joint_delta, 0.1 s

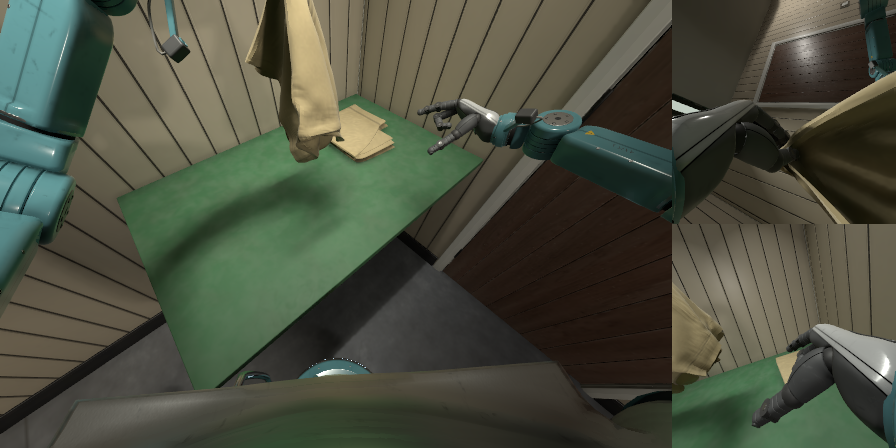R joints 76 62 -78 81 -24 27 161, 614 -252 250, 11 87 -47, 97 0 23, 72, tips 15 -12 123, 15 105 123, 6 44 74. L joints 83 27 -40 79 120 -42 -87, 616 37 517, 67 -68 -29, 38 66 -65, 1, tips 19 -37 124, 21 -55 126, 5 -51 126. Torso joints 305. Base. Head -4 54. Camera 142 -5 550, 58 -4 -81, -7 -100 0

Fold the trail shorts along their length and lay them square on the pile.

R570484456453445591530499t500500500i500500500m500500500 L474489531496554435451499t500469485i499522489m500513493 B500500500
